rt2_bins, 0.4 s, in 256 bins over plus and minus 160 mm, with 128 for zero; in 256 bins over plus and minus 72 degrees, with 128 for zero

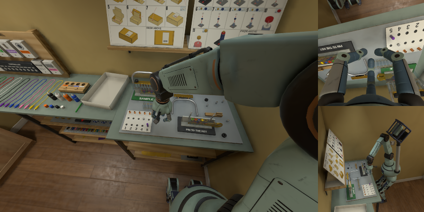R 341 230 175, 1 -1 -100, 66 75 0, 21, tips 0 -19 147, 16 9 146, -16 10 147. Base. Camera 46 217 665, 60 6 -80, 10 -100 0

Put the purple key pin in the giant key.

0 134 188 81 128 128 128 216 128 128 128 128 128 128 128 128 128 128 128 128
